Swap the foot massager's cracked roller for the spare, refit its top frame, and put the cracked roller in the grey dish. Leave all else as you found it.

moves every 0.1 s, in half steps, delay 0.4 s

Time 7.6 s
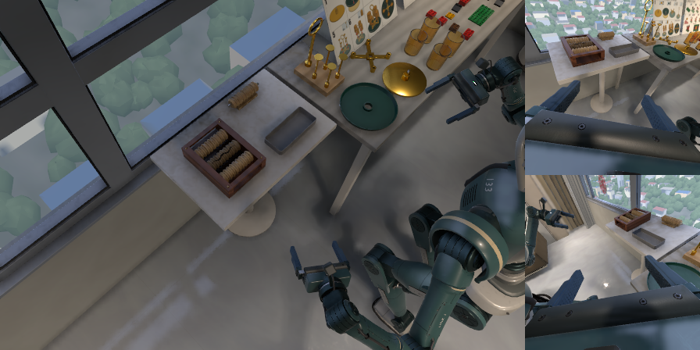C563 R646743436415541467464499593110e739779463 L549764333480542589598511517110e617789267

hold
R500496500 L500496500
R500482500e500482500 L500482500e500482500
R500466500e502466499 L500466500e500464500
R500452500e500454500 L500452500e500454500
R500446500e495448503 L500446500e494452499
R500448500e495450503 L500448500e494452499
R500454500e498456501 L500454500e499456498
R500460500e502460499 L500460500e500458500
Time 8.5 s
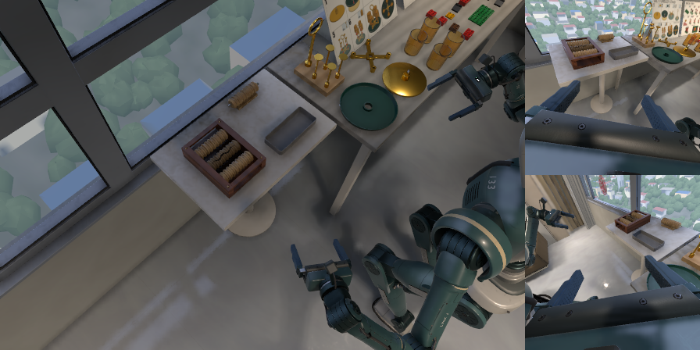C563 R646738436415541467464499593110e739775463 L549759333480542589598511517110e616785267

R500458500e502458499 L500458500e500458500
R500464500e503462498 L500464500e503460501
R500472500e506468494 L500472500e507464503
Re506484494
R500498500
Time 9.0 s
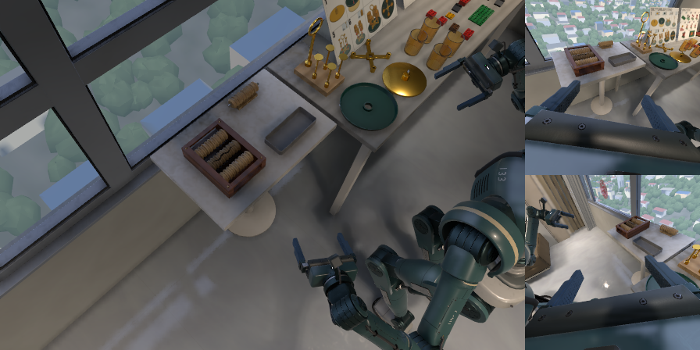C563 R646725436415541467464499593110e739763464 L549746333480542589598511517110e616773267

hold
hold
hold
L500498500
B502502501
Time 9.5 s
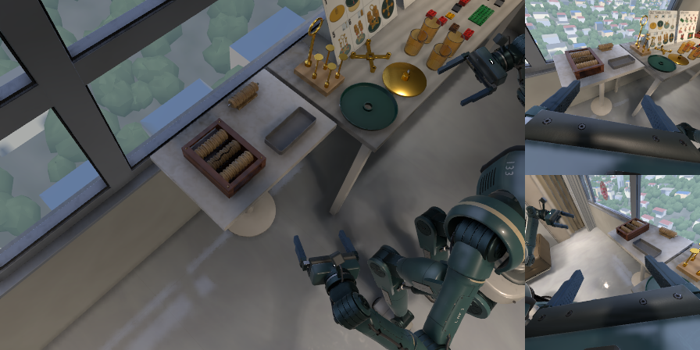C563 R646720436415541467464499593110e740757463 L549742333480542589598511517110e617767267

B505505503
B508509504
B512513506
B515517508
B518520510
B521523511
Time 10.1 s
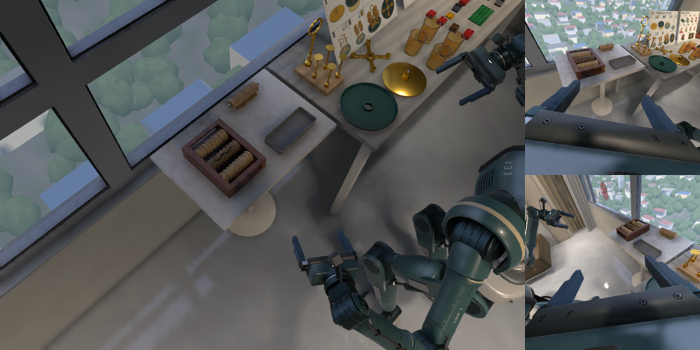C563 R644720436415541467463499593110e738756463 L547742333479542588598511518110e616767267

B524526512
B526529514
B528532515
B530533516
B532536517
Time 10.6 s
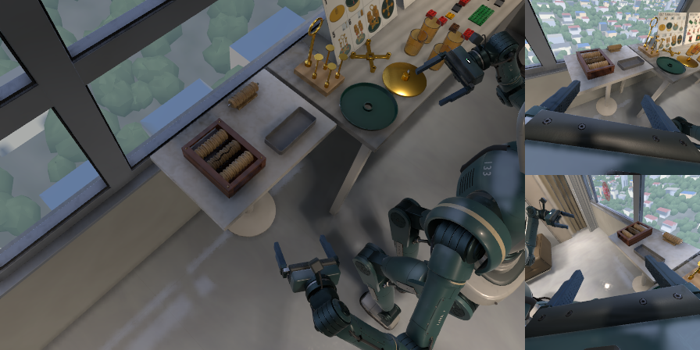C563 R628720435416541464460498592110e722756465 L534742329476542588597511521110e606767265

B533537518
B535539518
B536540519
B536541519
B537542520
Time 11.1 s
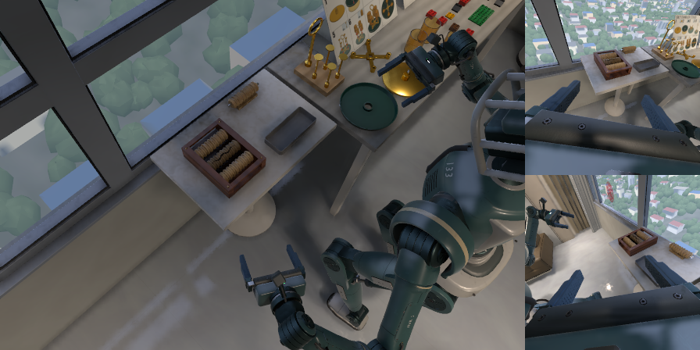C563 R599720433418541459455499589110e693756468 L513742321471542586596511526110e588767262

B537541520
B536540519
B535539519
B535539519
B534537518
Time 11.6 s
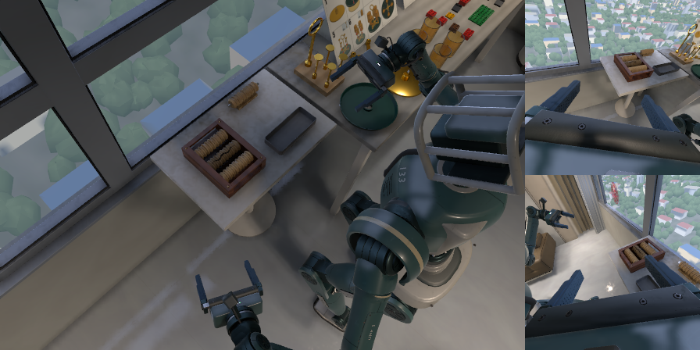C563 R565720427421541454449499586110e657756469 L486742309465542584594511533110e566767256

B532536516
B530534516
B528532515
B527529514
B524526512
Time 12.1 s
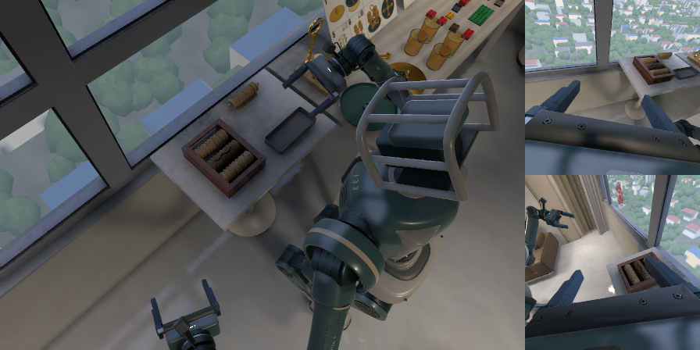C563 R533720419425541448443499582110e621756467 L462742297460542581591511539110e546767249

B521523511
B518520510
B515516508
B511513506
B508510504
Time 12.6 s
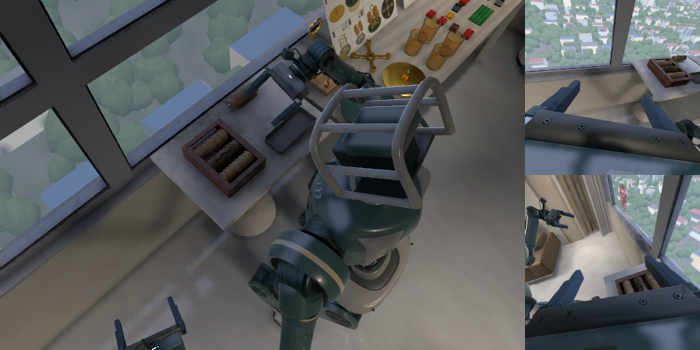C563 R508720412427541445439499579110e593756464 L444742286456542579589511544110e529767242

B505506503
hold
hold
hold
hold
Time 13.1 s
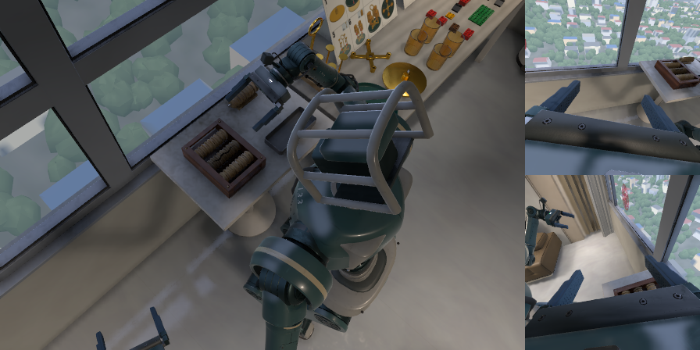C563 R497720408429541443437499578110e579756462 L436742280454542578588511546110e521767238

R500502500 L501502502500500500460
R506512506 L507504514503504501460
R513524516502498499500 L514510532503510501460
R521544524502498496500 L524518554506518501460
R529558533504498495500 L533524572507524503460
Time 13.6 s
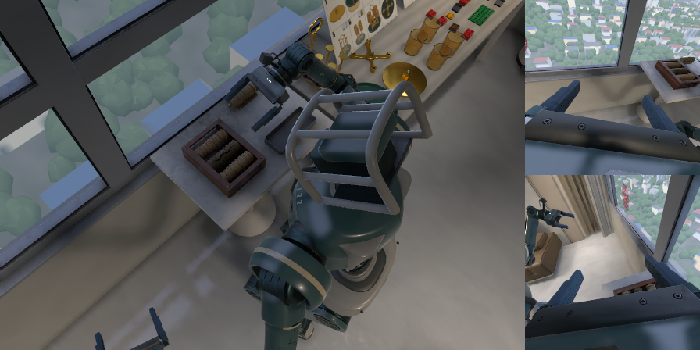C563 R497720408429541443437499578110e578756462 L436742280454542578588511546110e521767238

R537574540504498492500 L542530588509530503460
R541580547504496492500 L546532594511534502460
R546582551506496491500e584522471 L547534596511534502460
R553580554507496493500 L549536599511534502500
R558572558507496493500 L551536598509534503500
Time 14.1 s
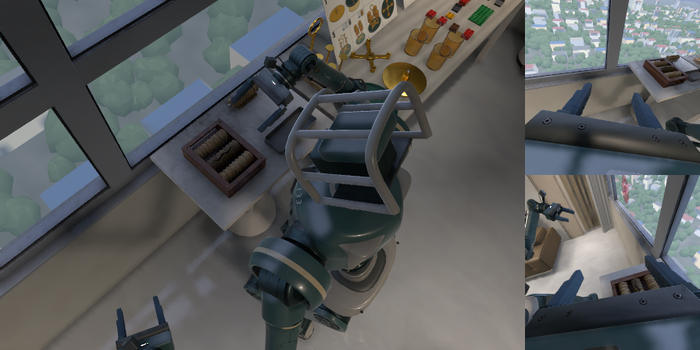C563 R503733415431544443436499576110e593761460 L443747295467537587594511531063e522771242

R562564560506494491500 L550534597507534503500
R565558562506494491500 L549534595506532501500
R568552563504494492500 L549532595504532502500
R571546563504494492500 L549532595499530503500
R571542563507494493500 L549532595497530502500
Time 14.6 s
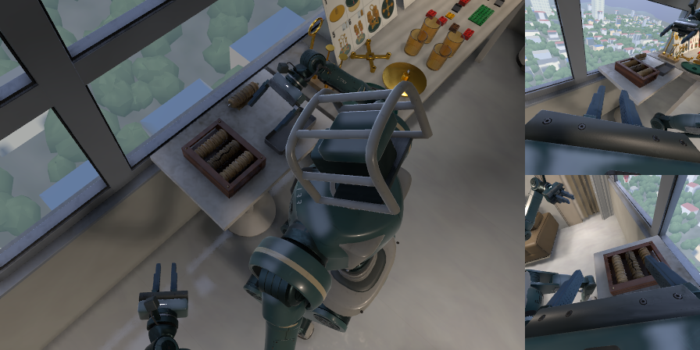C563 R515750428436551443433499574110e610765453 L454756318492529595599511505023e522776247

R564536556506494494500 L548532593494530502500
R554532548504496492500 L549532592489530502500
R539524537 L551532594485528503500e427508542
R527516526502498496500 L549530592483528504500e425510557
R513508513502498499500 L549530592481526503500e425510572
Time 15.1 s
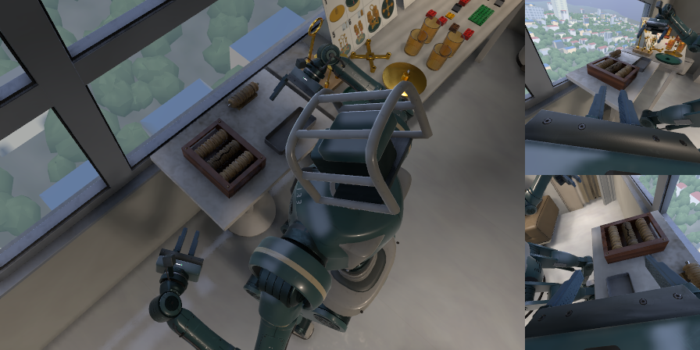C563 R533763445442557442429499570110e624765446 L467765344519528594596513476023e514779251

L549530592479526504500
L548528590479526504500
L547528589479526504500
L543526582479522504500
L535522570481518503500
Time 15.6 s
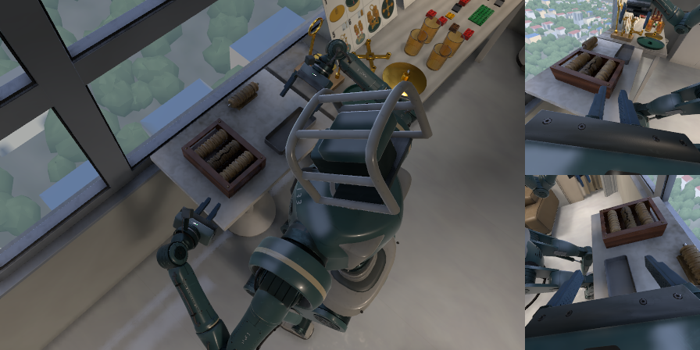C563 R541767452445560442427500569110e627764444 L480773369541541581587509451023e495782264

L526516553485514503500
L518510534491510501500
L508506516
L502502506498500501500
hold
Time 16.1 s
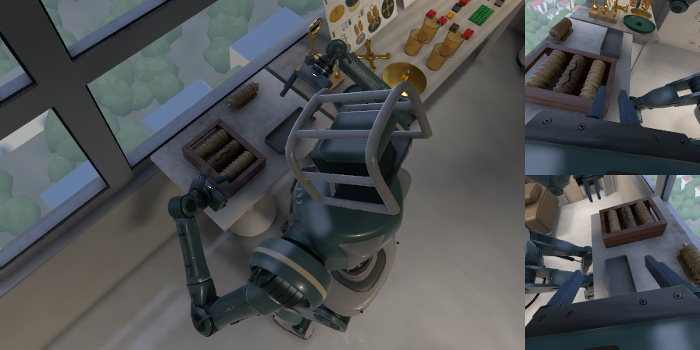C563 R540767452445560442427500569110e627764444 L491780391555556562574501433023e480782293

hold
L508508509
L517516518
L527524530
L532530537500498500500
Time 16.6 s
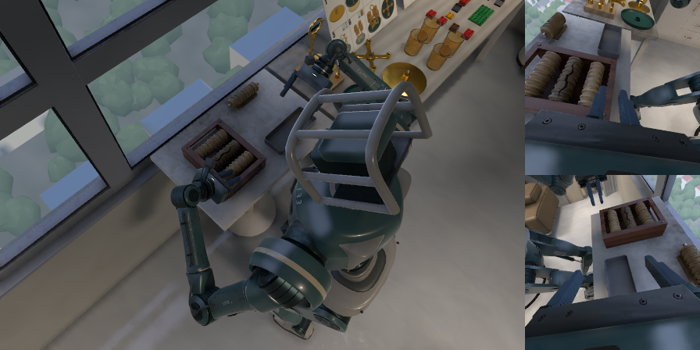C563 R540767452445560442427500569110e627764444 L492781393556557559573500431023e479782296

L528534532
L521536520
L511534512
L507532507
L504528507
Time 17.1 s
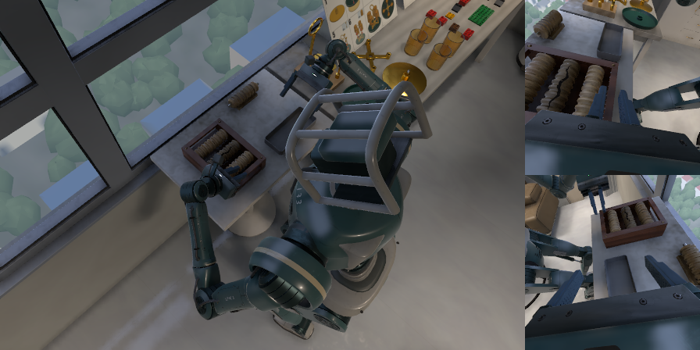C563 R540767452445560442427500569110e627764444 L498786400556557560573500432023e482784300

L505524504
L504514502
hold
hold
L499500498500500500477
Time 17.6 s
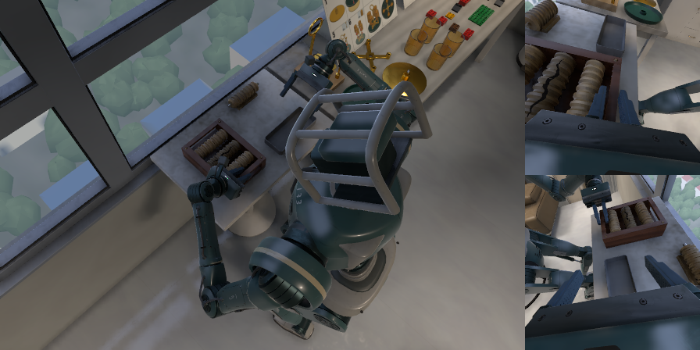C563 R540767452445560442427500569110e627764444 L500795402556557560573500432023e486786301

hold
hold
hold
L498498501
L498492501
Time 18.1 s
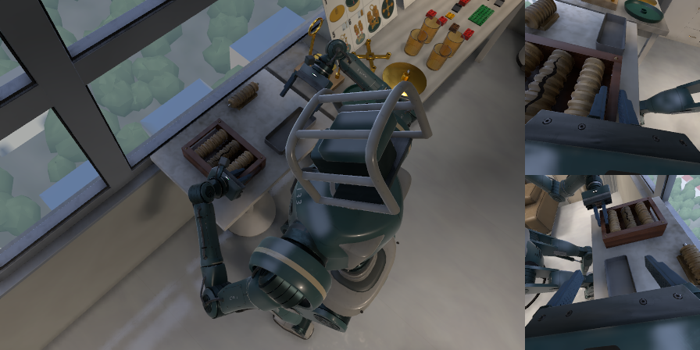C563 R540767452445560442427500569110e627764444 L500796402556557560573500432016e486787300

R497500499500500500460 L498482501
R486504493500500500460 L498474501
R469508487502500499460 L498468501
R447516478502500499460e471506514 L496454498
R428520468502500499461e460510519 L491440489
R413526460e448514523 L469444468
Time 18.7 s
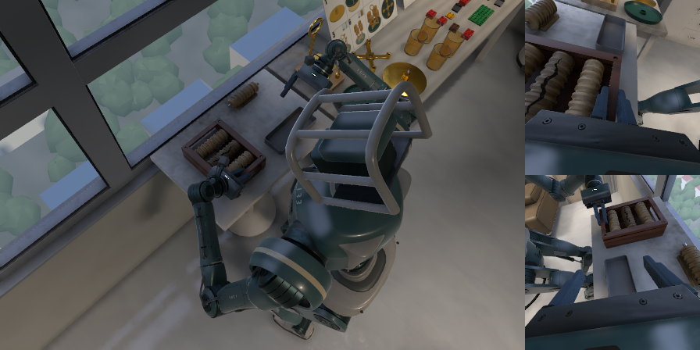C563 R540767452445560442427500569100e627764444 L500794402556557559573499432016e486786301

R403528456502500499500e435518522 L446462445
R397528453502500499500e422524516 L428476428
R398528455502500499500e415528509 L423488421
R400530454502500499500e410532502 L421492418
R402528455502500499500e408530496 L423494421
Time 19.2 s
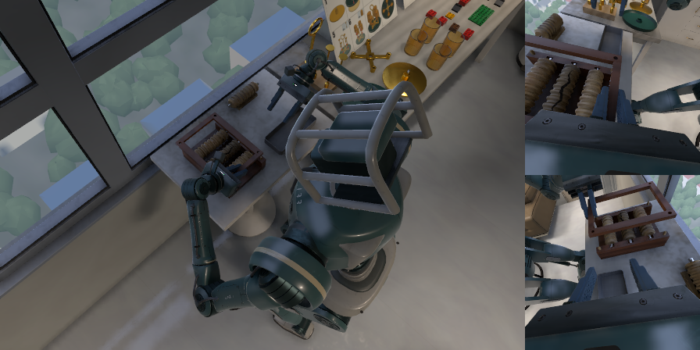C563 R523773444446562443427500568055e619766448 L496782398556558560573500432016e481784301

R409526457502500499500e415524492 L431494428
R420524462502500499500e425518488 L438494436
R442518474 L455496453
R460512483 L469498468
R480506492 L486498486
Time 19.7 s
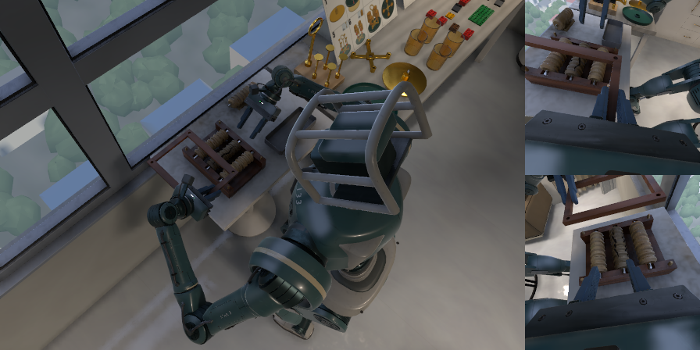C563 R497780432448563443427500568048e597773450 L477778377556557560573500432016e476778284

L495500496501500502500
hold
hold
hold
hold
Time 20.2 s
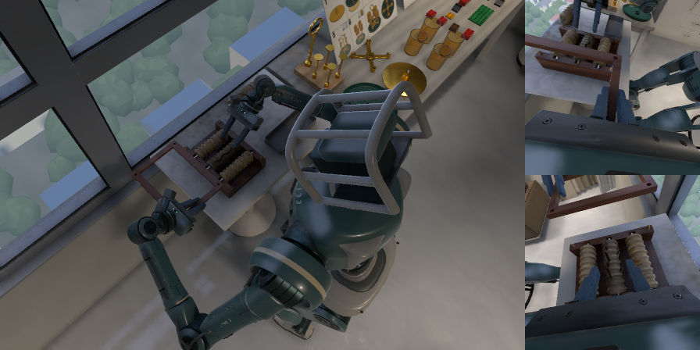C563 R486783426448564443427500568048e584776448 L468777367556557560573500432016e475774277

R493504493
R485512481502502499500
R478520471
R477526469
R482530476
R489532488
R497532495
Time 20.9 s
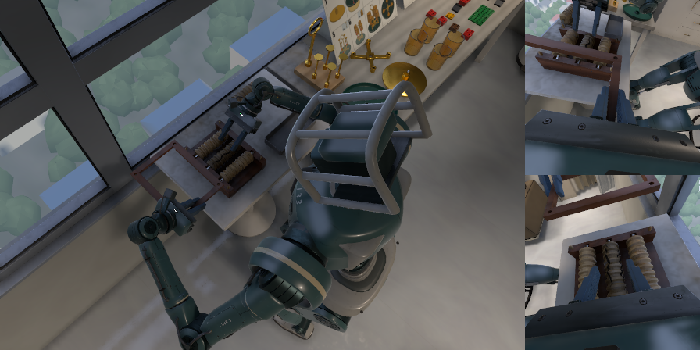C563 R484785424448564444427500568048e583776447 L468777368556557560573500432016e475774277

R501532497
R502528499
R501522502
R500512500
hold
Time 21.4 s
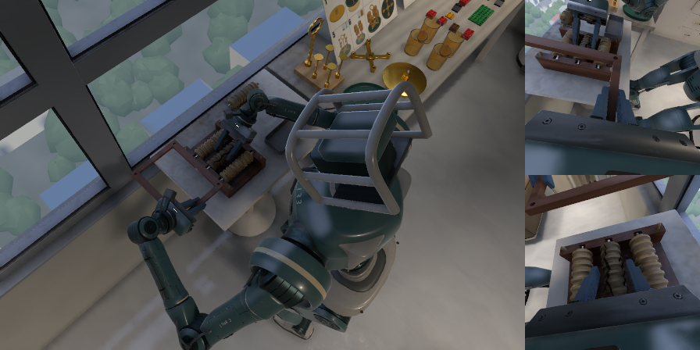C563 R481793419448564444427500569048e581779444 L468777368556557560573500432016e475774277

hold
R500500500500500500460
R501500502500500500460
R501500502500500500460
R500500500500500500490
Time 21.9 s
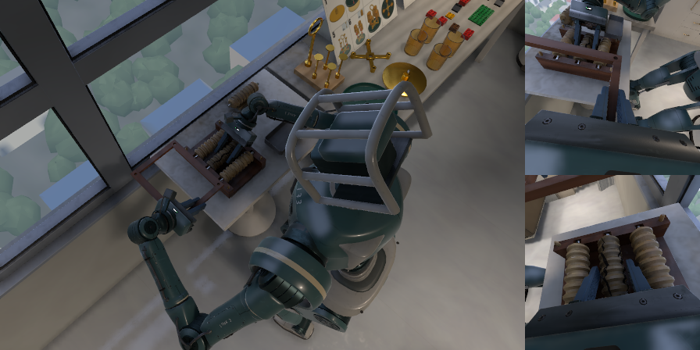C563 R481797419447564444427500569048e582780443 L468777368556557560573500432016e475774277

R500498500500500500490
R500486500500500500490
R500468500e492496503
R500448500
R501436502
R516430509
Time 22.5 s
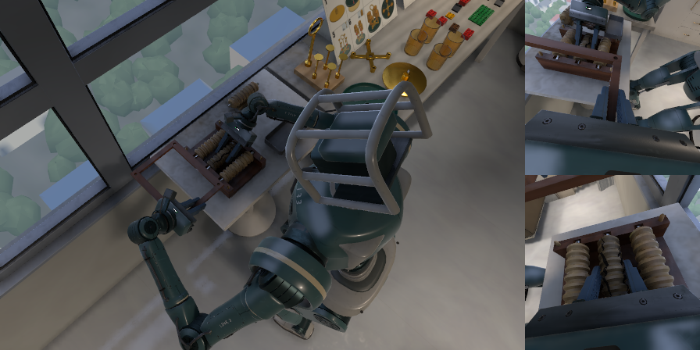C563 R481797419447564444427500569041e582780443 L468777368556557560573500432016e475774277

R534436516
R562460528
R583486538e578488513
R594502543e593488506 Le505506504
R597506544e598482502
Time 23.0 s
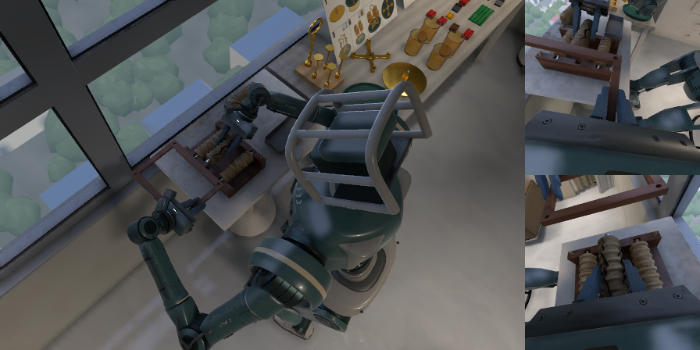C563 R482784420447565445427500569041e581777446 L468777368556557560573500432016e475774277

R597508544500498500500e598476499
R598508545e597472493
R597506544e590470488
R598508545e586470481
R589512544500498500500e571476477
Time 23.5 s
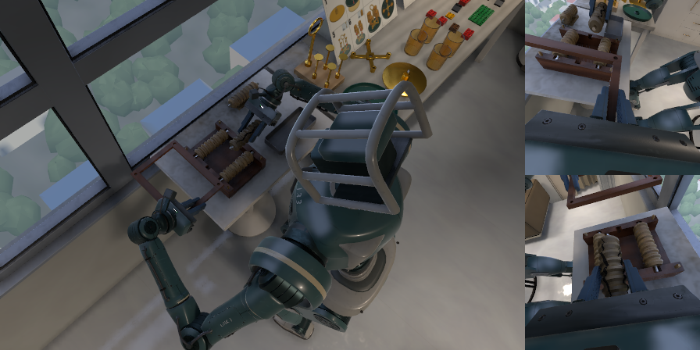C563 R503779430447564445427500569041e600773449 L468777368556557560573500432016e476775277

R581520542e556486472
R564532539
R549540534
R532536527
R519528518
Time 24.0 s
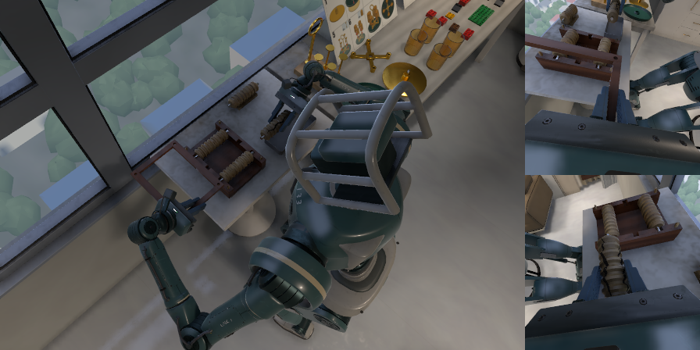C563 R527781442448564444427499568041e623766446 L468777368556557560573500432016e475775277

R509516511
hold
hold
hold
R500514500
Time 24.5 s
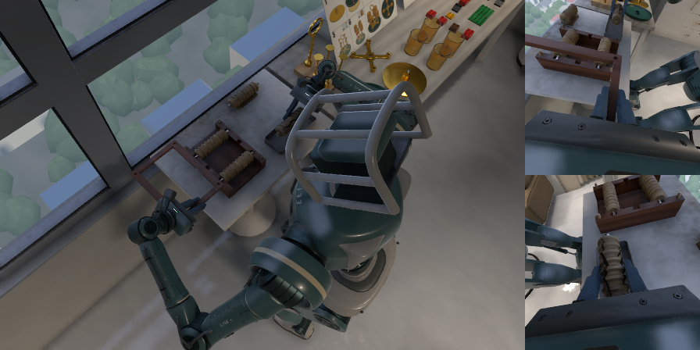C563 R539790450448564444426500568041e630766441 L468777368556557560573500432016e475775277

R503530501
R503538501499498498500
R503538501
R500534500
R500528500500500500510
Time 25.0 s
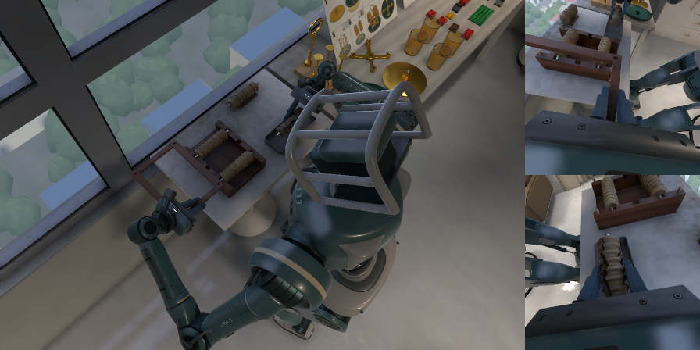C563 R539792451448564444426500568041e630766441 L468777368556557560573500432016e475775277

R500516500500500500505
R500506500
hold
hold
hold
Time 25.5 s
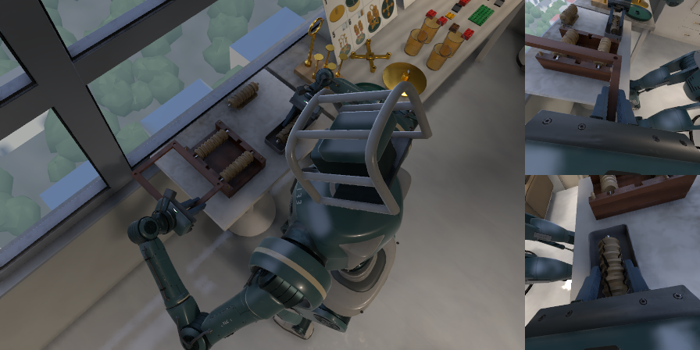C563 R539801451449564443426500567048e629768439 L468777368556557560573500432016e475775277

R500484500
R500466500
R497446502
R491438508500502500516
R468446531
R443466552e441492552
R428484569e418498554
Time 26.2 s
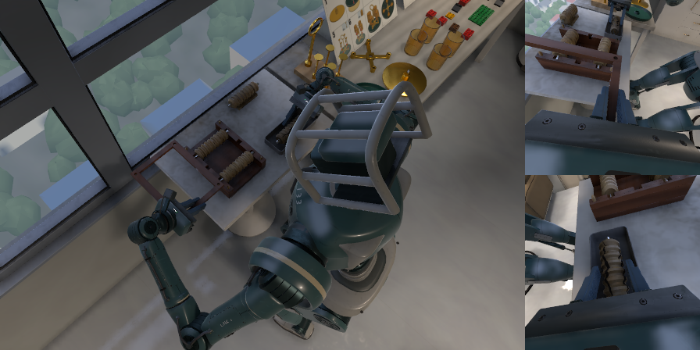C563 R539798451449565443426500567046e630767440 L468777368556557560573500432016e475775277

R422496574e408502549
R418500576501502502500e400502545
R418502576e395498537
R418502576e389490531
R418502576500502500500e385482526
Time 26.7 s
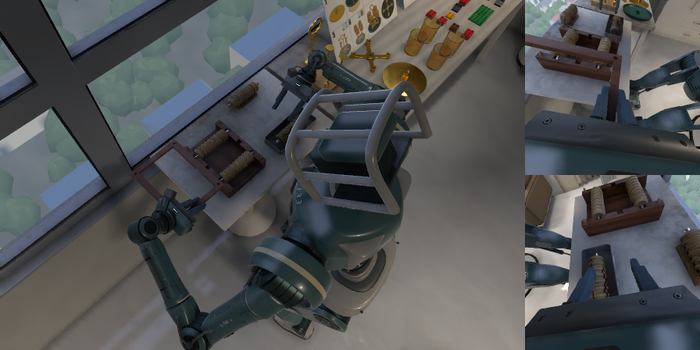C563 R527787462449565443426501567062e614764452 L468777368556558560573500432016e475775277

R427502568500504500500
R438502558
R454502543
R470502527
R484502513
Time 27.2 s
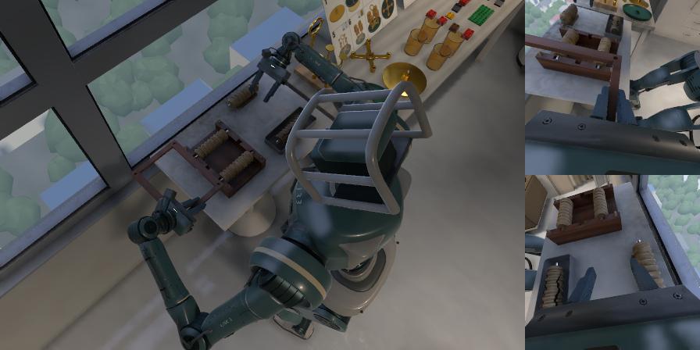C563 R508787480448564444427500568062e591762459 L468777368556558560573500432016e475775277

R493502504
hold
hold
R498514497500500500494
R496528493
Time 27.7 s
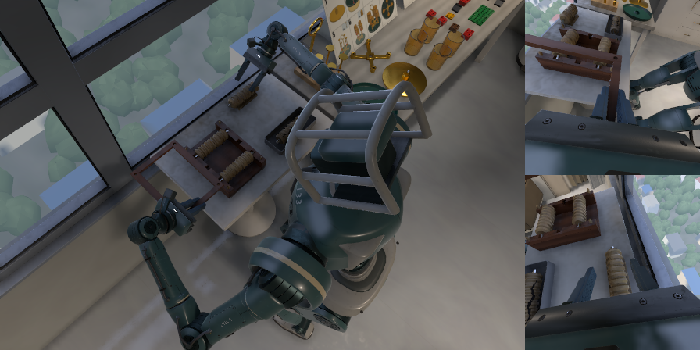C563 R497787490447564444428500569062e574755462 L468777368556557560573500432016e475775277

R494540492
R495542496
R498538497
R499534498
R500530500
